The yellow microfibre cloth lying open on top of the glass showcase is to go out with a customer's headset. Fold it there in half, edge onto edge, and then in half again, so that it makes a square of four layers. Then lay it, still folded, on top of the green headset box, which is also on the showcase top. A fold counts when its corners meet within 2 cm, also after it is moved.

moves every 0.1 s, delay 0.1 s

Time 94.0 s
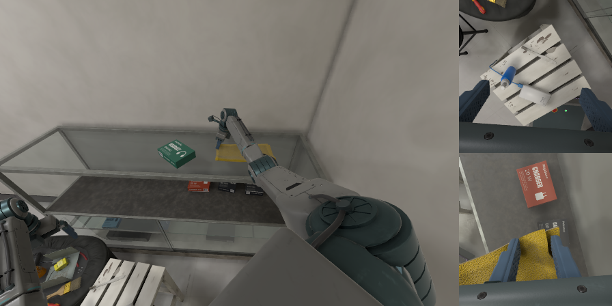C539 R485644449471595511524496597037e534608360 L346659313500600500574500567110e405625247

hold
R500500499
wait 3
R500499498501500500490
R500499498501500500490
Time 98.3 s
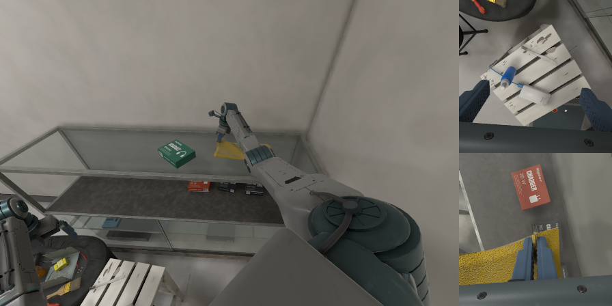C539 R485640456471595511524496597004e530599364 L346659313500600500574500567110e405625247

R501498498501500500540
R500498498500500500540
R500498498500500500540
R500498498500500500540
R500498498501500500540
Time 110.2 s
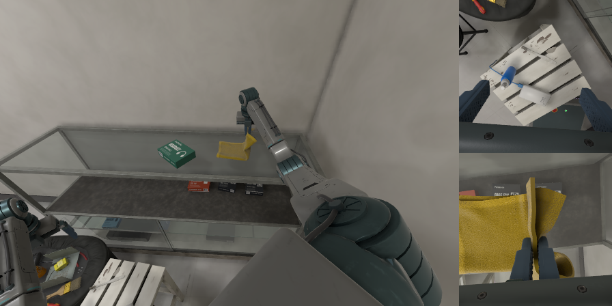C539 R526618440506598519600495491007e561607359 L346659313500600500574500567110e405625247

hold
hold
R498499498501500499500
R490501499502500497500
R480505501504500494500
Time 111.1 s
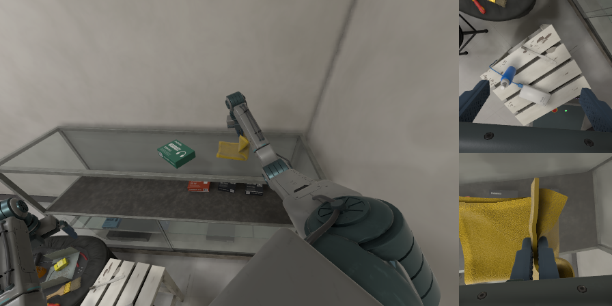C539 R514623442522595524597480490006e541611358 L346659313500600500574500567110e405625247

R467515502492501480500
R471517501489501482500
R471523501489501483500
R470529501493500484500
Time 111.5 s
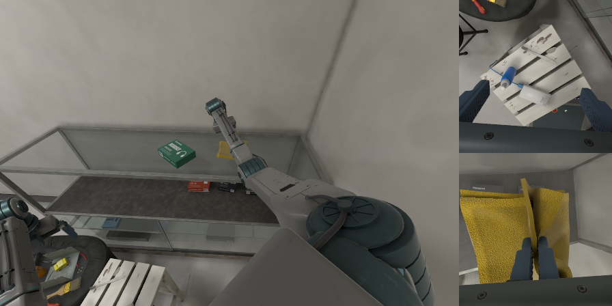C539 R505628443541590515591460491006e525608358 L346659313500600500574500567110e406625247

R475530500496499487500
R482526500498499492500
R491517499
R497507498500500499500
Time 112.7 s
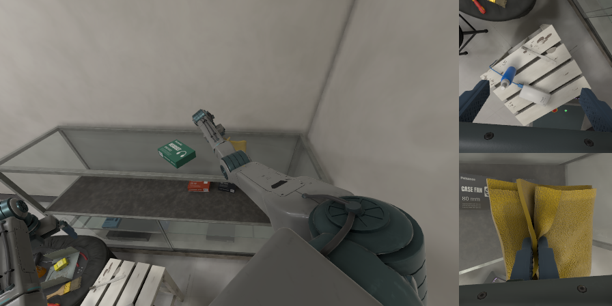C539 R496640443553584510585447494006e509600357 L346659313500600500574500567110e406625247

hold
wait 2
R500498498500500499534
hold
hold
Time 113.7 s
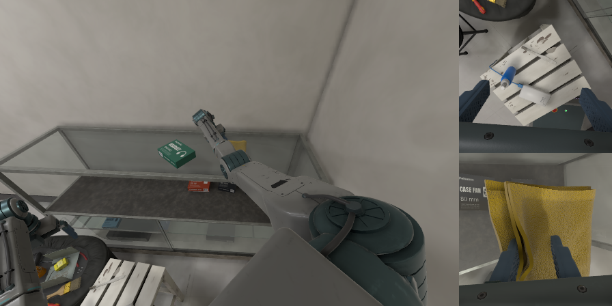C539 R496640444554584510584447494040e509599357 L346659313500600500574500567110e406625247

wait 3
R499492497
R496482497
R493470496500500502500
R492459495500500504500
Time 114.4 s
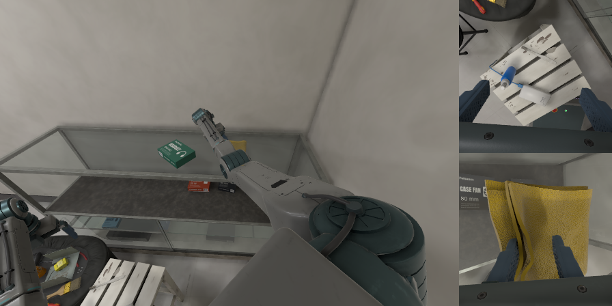C539 R495635443553584510584447494040e508598357 L346659313500600500574500567110e405625247

R495461494501500508500
R503470494503501513500
R509483494505501518500
R512490495507500521500
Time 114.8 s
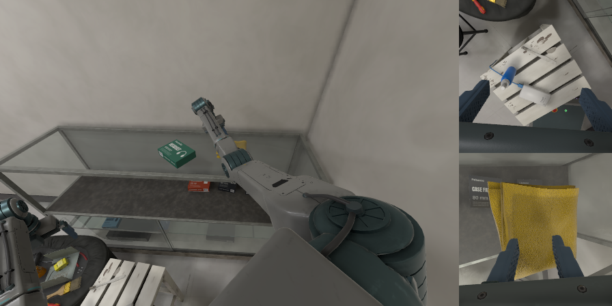C539 R495625442542590512591458492040e513601358 L346659313500600500574500567110e406625247

R512492496506500522500
R511492496503499522500
R512492495499499522500
R515493494496499522500
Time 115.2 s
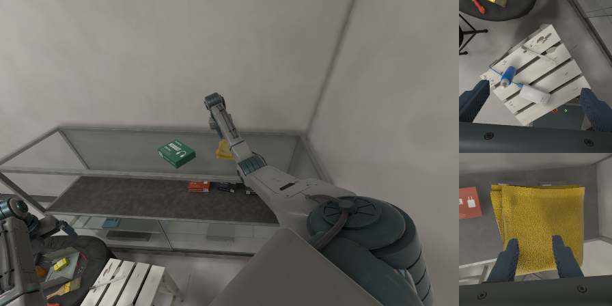C539 R498623441521596517598480491040e524606358 L346659313500600500574500567110e405625247

R523495493493499521500
R532498492490500520500
R536499492489500518500
R533499493491500515500
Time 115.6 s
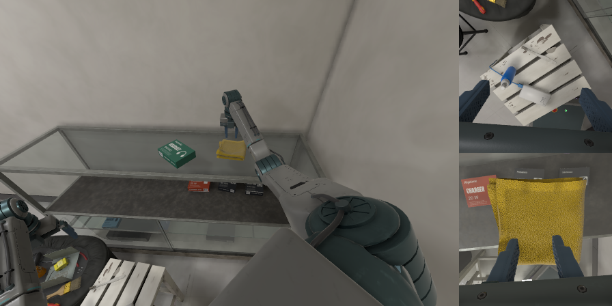C539 R506622440498600509600503492040e541607361 L346659313500600500574500567110e405625247

R523498494494500511500
R512498495
hold
hold
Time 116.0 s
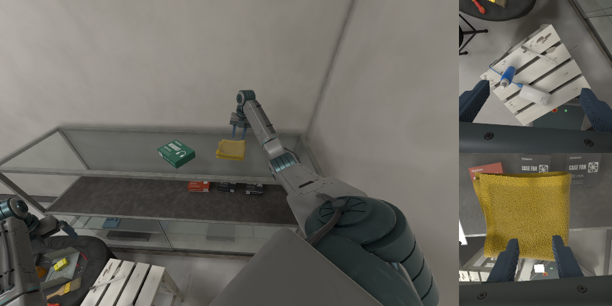C539 R513623438486599502599515492040e554605361 L346659313500600500574500567110e405625247

hold
hold
R494501502501500496510
R485504506502500491500
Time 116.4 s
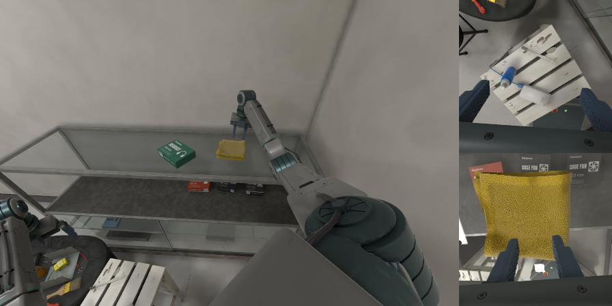C539 R513623439486599502599514492040e554605361 L346659313500600500574500567110e405625247

R473507510503499485500
R465509513504499480500
R462510514505498478500
R462512515506498477500
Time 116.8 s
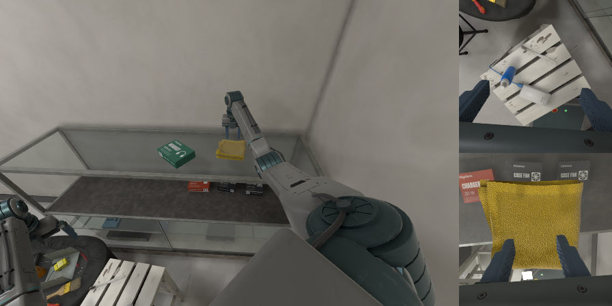C539 R505626442502600505600498493050e540604362 L346659313500600500574500567110e405625247

R467517514506498477500
R471521513506498477500
R477520510505498480500
R482516507504499484500
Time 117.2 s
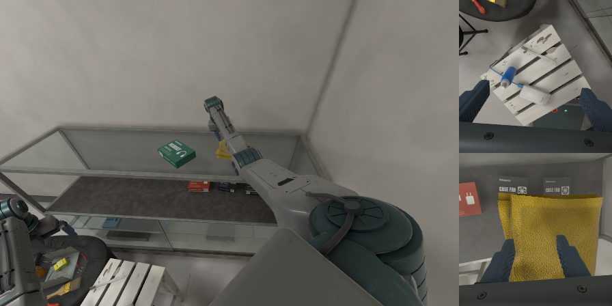C539 R493633448530595511595470494050e515597361 L346659313500600500574500567110e405625247

R489509504503499490500
hold
R500500499
hold
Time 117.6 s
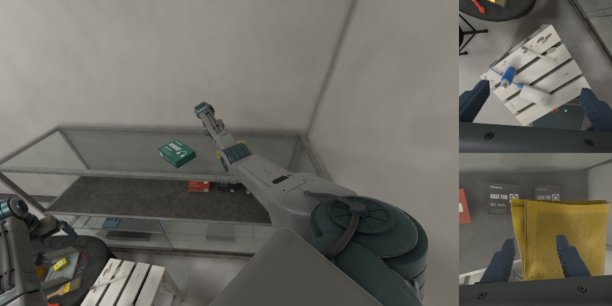C539 R491636450539591514592462494050e510594360 L346659313500600500574500567110e406625247

hold
hold
R505501510504499503500
R510503521507498506500
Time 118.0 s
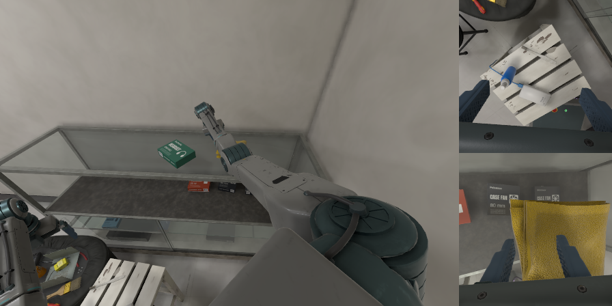C539 R491636450538591515593463494050e510594360 L346659313500600500574500567110e405625247

R515506526508498508500
R514508521507498508500
R510509513505498506500
R505508506504499504500
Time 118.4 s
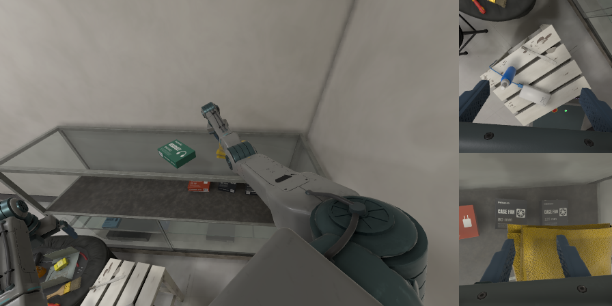C539 R494639458530593522595471493050e513593362 L346659313500600500574500567110e405625247

R502508503
R500508503502499500500
R500505502
R500502500
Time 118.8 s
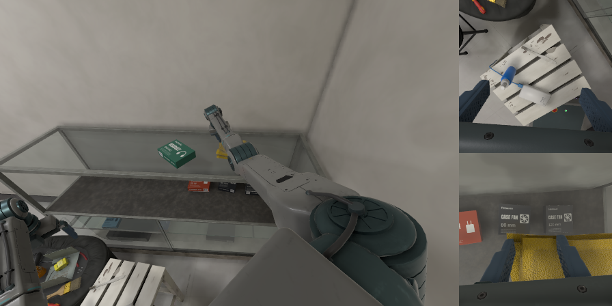C539 R495642460528593525596473493050e515594362 L346659313500600500574500567110e406625247

hold
hold
R501499498497501506500
R501499497494502512500
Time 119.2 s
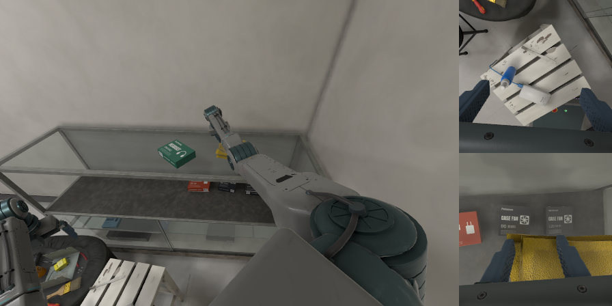C539 R495643461527593525596474494050e515593363 L346659313500600500574500567110e405625247

R502500497492502517500
R502501497493502518500
R502501497495501515500
R501501497497501510500
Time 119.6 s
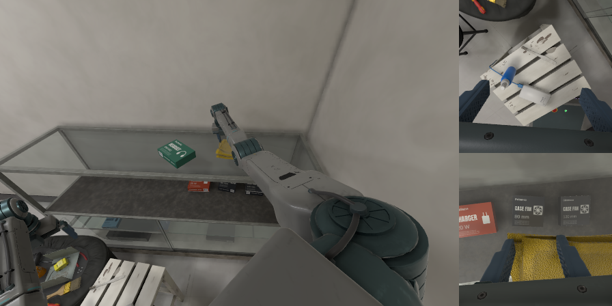C539 R495643460511598517599490493050e519591364 L346659313500600500574500567110e405625247

hold
R500500497500500502500
hold
hold
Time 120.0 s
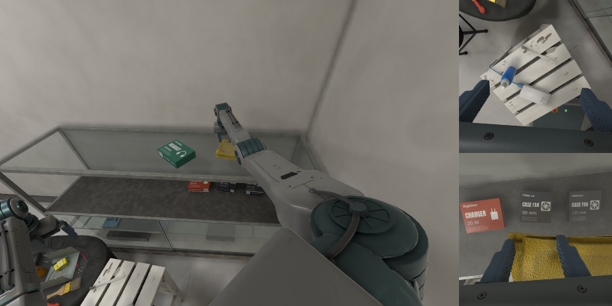C539 R495644460505599516600496493050e522591365 L346659313500600500574500567110e405625247

hold
R501500497500500500490
R500500497500500500490
R500499497500500500490
hold
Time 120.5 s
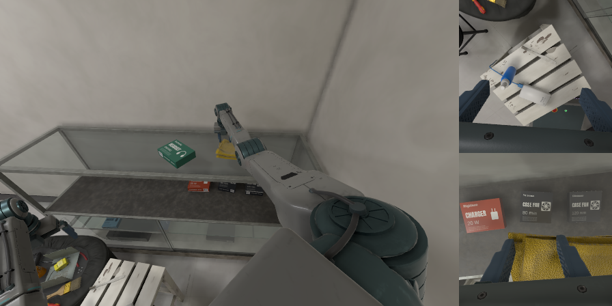C539 R495644460505599516600496493050e522592365 L346659313500600500574500567110e405625247

R501500498500500500490
R501500498500500500493
hold
hold
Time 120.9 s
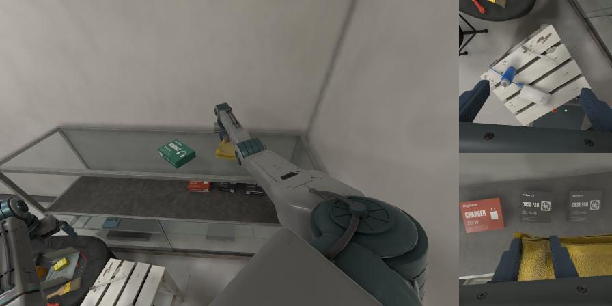C539 R496644460505599515600496493033e522591365 L346659313500600500574500567110e405625247

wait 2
R500498498501500507500
R500497498501500512500
R501497498501500512500
hold
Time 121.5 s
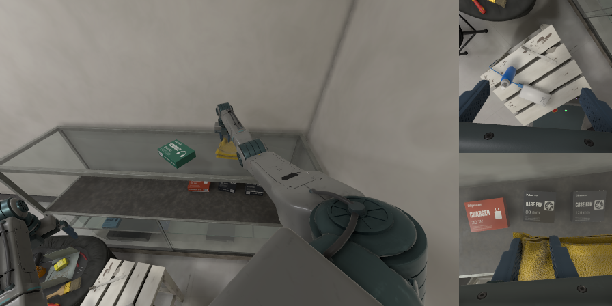C539 R496643460497599516600504493033e526595365 L346659313500600500574500567110e406625247

hold
R499500498500500501503
R499500498500500500503
hold
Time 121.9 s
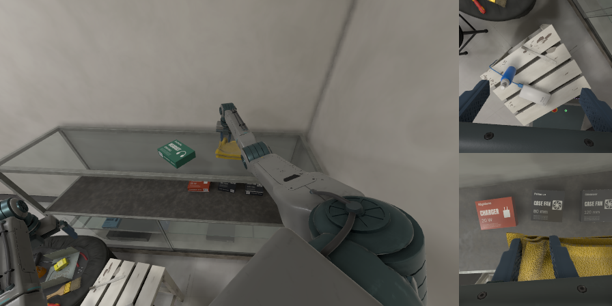C539 R496643460493598516599508493033e527595365 L346659313500600500574500567110e405625247

hold
hold
R500500498500500500497
hold
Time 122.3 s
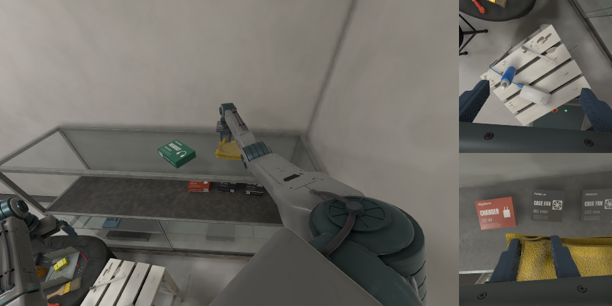C539 R496643460493598516599508493036e527595365 L346659313500600500574500567110e405625247

hold
R500499497501500500507
R500500497
hold
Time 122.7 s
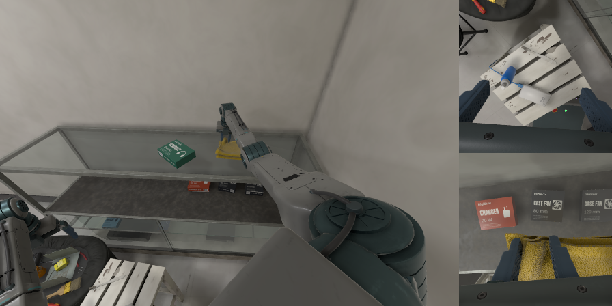C539 R496643460493598516599508493033e527595365 L346659313500600500574500567110e405625247

R500500498
hold
hold
R500501498
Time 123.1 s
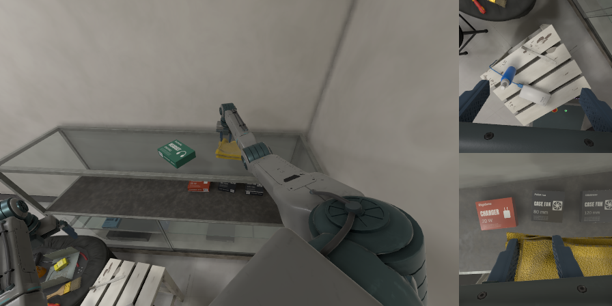C539 R496643460493598517599508493040e527596365 L346659313500600500574500567110e405625247

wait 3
R500500498500500500490
R500500498500500500490
R500500498500500500490
R500500498500500500490
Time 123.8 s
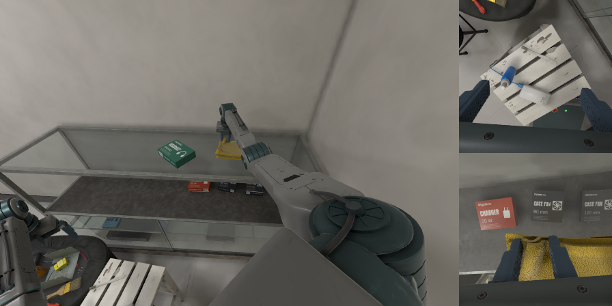C539 R496643460493598517599508493030e527596365 L346659313500600500574500567110e405625247

R499500498500500500490
R499500498500500500490
R499500498500500500490
R500500498500500500490
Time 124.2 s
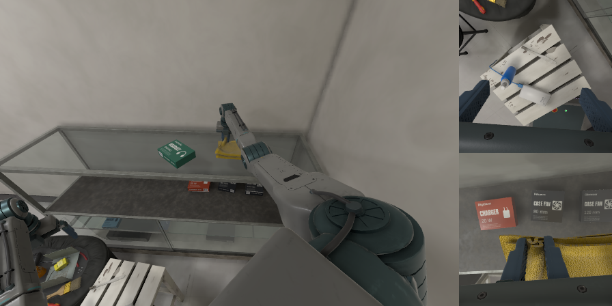C539 R496643460493598516599508493020e527595365 L346659313500600500574500567110e405625247

R500500498500500500490
R500500498500500500490
hold
R499499498
R499499498500500500494
R499500498500500500494
